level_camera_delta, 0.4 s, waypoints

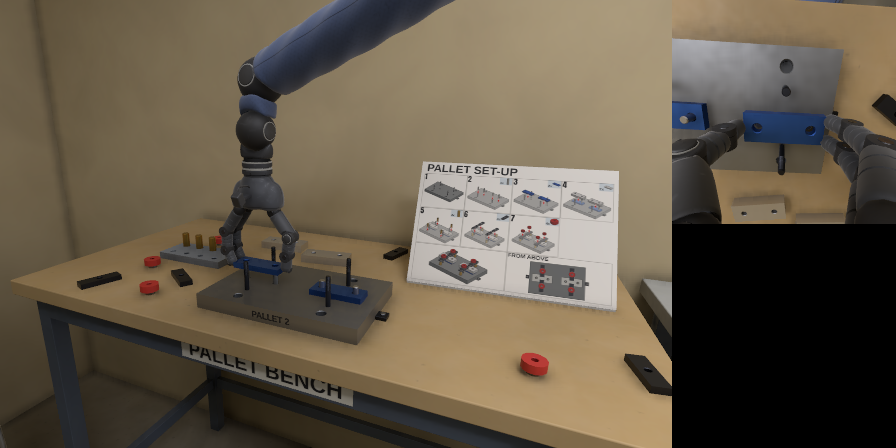R -156 298 819, 0 100 0, -92 0 40, 102, tips 0 -63 177, 15 62 178, -15 62 178. Base. Camera 1239, 0 26 97, 100 -1 0

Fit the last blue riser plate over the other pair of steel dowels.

R499510500500500500485t500521499i500483500m500482500
